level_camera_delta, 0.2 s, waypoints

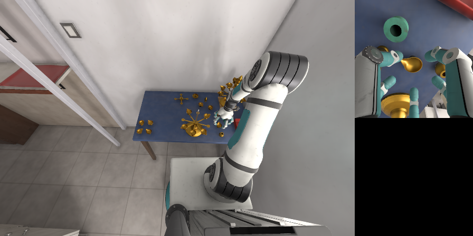R 336 778 475, -2 99 -10, -55 -9 -83, 72, tips 0 -44 146, 42 -13 147, 26 36 146, -25 35 147, -42 -14 146. Base. Camera 846, 0 84 55, 100 0 0

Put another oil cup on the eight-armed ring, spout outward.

R500503500501498500499t500501500i499500500m499499500r500500500l501500500 B500499500
